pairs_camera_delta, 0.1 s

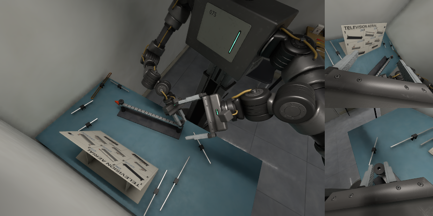R 106 74 840, 48 85 22, -74 53 -42, 28. L 79 39 518, -86 23 45, -17 -97 18, 110. Base. Camera 861, 8 -55 -83

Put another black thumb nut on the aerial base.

R: position x=-1 y=+4 z=+5 rotation rx=+0.0 ry=+0.1 rz=+0.0 grip=-27 | L: position x=+0 y=+0 z=+0 | base forward=+0 left=+0 turn_left=+0.0
